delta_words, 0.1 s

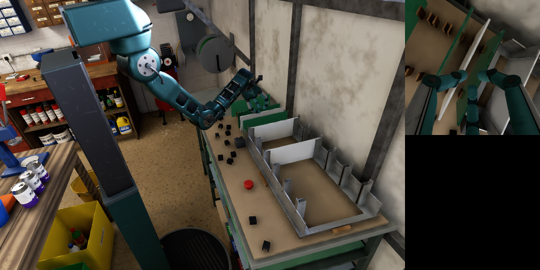R 212 618 1077, 42 90 7, 19 -1 -98, 22, tips 0 -19 153, 16 10 152, -17 10 152. Base. Camera 766, -8 57 82, 99 14 0

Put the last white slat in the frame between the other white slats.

R left 2 down 8 away 12 tipleft 1 open 1i501500500m500500499 B500500500
